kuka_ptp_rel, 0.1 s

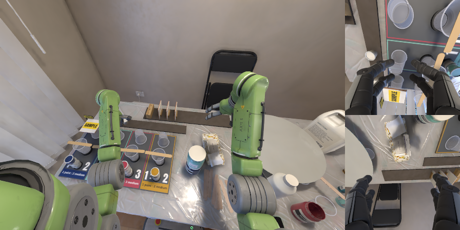R joints -3 -13 91 54 121 146 34, 552 -170 304, 34 2 -94, 0 100 2, 126, tips 18 -74 147, 18 74 147, -18 74 147, -18 -74 147. L joints 20 -8 72 50 39 -133 30, 510 396 156, 7 19 -98, -99 -7 -8, 35, tips 18 25 147, 18 -25 147, -18 -25 146, -18 24 147. Torso joints 681. Base. Camera 109 13 785, 65 9 -75, 14 -99 0

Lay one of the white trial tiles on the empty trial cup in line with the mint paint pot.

R: PTP_REL {A1 0.23, A2 0.48, A3 -0.45, A4 -0.22, A5 0.33, A6 -0.21, A7 0.03}
L: PTP_REL {A1 -0.24, A2 0.34, A3 -0.21, A4 -0.27, A5 -0.18, A6 0.06, A7 0.16}
SET_base({forward 11.2, left -4.6, turn_left -1.23})
